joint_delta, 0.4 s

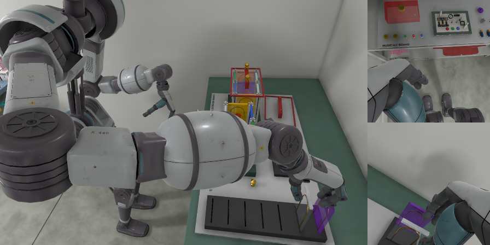R joints 113 59 -112 89 66 -42 46, 828 -412 1030, 5 0 -100, 100 -3 5, 37, tips 21 29 153, 33 87 155, 8 87 155. L joints -13 8 2 137 27 -107 37, 233 136 786, -56 -50 -66, -69 -16 71, 119, tips 21 14 152, 30 -130 154, 6 -130 154. Torso joints 526. Base. Camera 600 -828 1635, -17 74 -65, 98 16 -7

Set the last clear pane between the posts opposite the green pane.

R494485501493498488511489t500507500i500494500m501495500 L500500501499501500500500 B500500500
